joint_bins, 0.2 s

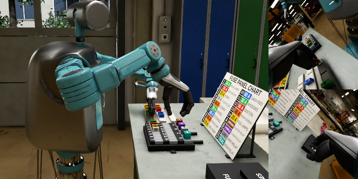R joints 119 83 -94 133 -104 78 -129, 417 -327 245, 0 0 -100, 100 1 0, 27, tips 15 26 124, 21 68 126, 4 68 125. L joints 55 68 -63 107 115 -59 -68, 396 232 59, 1 -17 -99, 0 99 -17, 4, tips 15 -37 124, 20 -56 125, 4 -57 125. Torso joints 317. Base. Camera 219 -1284 559, 6 97 -24, 100 -6 1

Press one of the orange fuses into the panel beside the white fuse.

128 128 128 128 128 128 128 72 128 128 128 128 128 128 128 128 128 140 126 132 140 124 122 152 0 128 128 128 128 128 128 128 128 128 128 128 128 128
